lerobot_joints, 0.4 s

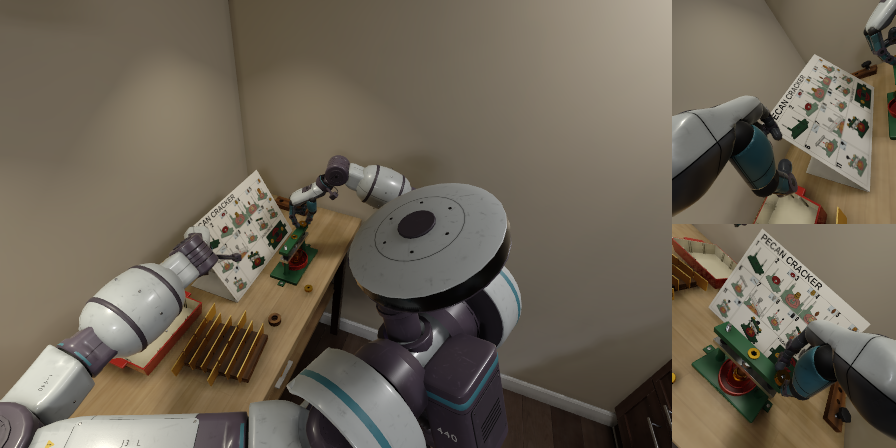R joints 75 62 -40 107 77 -70 -2, 719 -318 161, 0 0 -100, 80 60 0, 4, tips 9 42 154, 35 76 155, 9 55 88. L joints 119 52 -92 123 43 -56 59, 731 80 233, 33 -7 -94, -84 43 -32, 23, tips 24 -28 133, 25 -89 136, 9 -54 93. Torso joints 454. Base. Camera -61 406 1011, 51 -59 -63, -73 -68 6
{"right_j1.pos": 75.3, "right_j2.pos": 61.8, "right_j3.pos": -39.8, "right_j4.pos": 107.5, "right_j5.pos": 77.3, "right_j6.pos": -70.3, "right_j7.pos": -1.8, "right_grip.pos": 3, "right_thumb_x.pos": 8.9, "right_thumb_y.pos": 41.6, "right_thumb_z.pos": 153.8, "right_index_x.pos": 34.8, "right_index_y.pos": 75.7, "right_index_z.pos": 154.9, "right_middle_x.pos": 8.7, "right_middle_y.pos": 55.4, "right_middle_z.pos": 87.7, "left_j1.pos": 119.0, "left_j2.pos": 52.3, "left_j3.pos": -92.4, "left_j4.pos": 122.9, "left_j5.pos": 43.1, "left_j6.pos": -56.1, "left_j7.pos": 58.7, "left_grip.pos": 19, "left_thumb_x.pos": 24.1, "left_thumb_y.pos": -27.9, "left_thumb_z.pos": 132.9, "left_index_x.pos": 24.8, "left_index_y.pos": -88.7, "left_index_z.pos": 135.5, "left_middle_x.pos": 8.6, "left_middle_y.pos": -54.3, "left_middle_z.pos": 92.6, "t1.pos": 454.0, "forward.pos": 0.0, "left.pos": 0.0, "turn_left.pos": 0.0}

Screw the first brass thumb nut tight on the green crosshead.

{"right_j1.pos": 75.3, "right_j2.pos": 61.8, "right_j3.pos": -39.8, "right_j4.pos": 107.6, "right_j5.pos": 77.2, "right_j6.pos": -70.4, "right_j7.pos": -1.6, "right_grip.pos": 0, "right_thumb_x.pos": 25.3, "right_thumb_y.pos": 53.8, "right_thumb_z.pos": 149.1, "right_index_x.pos": 25.6, "right_index_y.pos": 65.7, "right_index_z.pos": 150.5, "right_middle_x.pos": 8.7, "right_middle_y.pos": 55.3, "right_middle_z.pos": 87.7, "left_j1.pos": 119.0, "left_j2.pos": 52.3, "left_j3.pos": -92.4, "left_j4.pos": 123.0, "left_j5.pos": 43.1, "left_j6.pos": -56.1, "left_j7.pos": 58.8, "left_grip.pos": 19, "left_thumb_x.pos": 24.2, "left_thumb_y.pos": -28.0, "left_thumb_z.pos": 132.9, "left_index_x.pos": 24.7, "left_index_y.pos": -89.4, "left_index_z.pos": 135.4, "left_middle_x.pos": 8.6, "left_middle_y.pos": -54.5, "left_middle_z.pos": 92.2, "t1.pos": 454.0, "forward.pos": -0.1, "left.pos": -0.1, "turn_left.pos": 0.0}
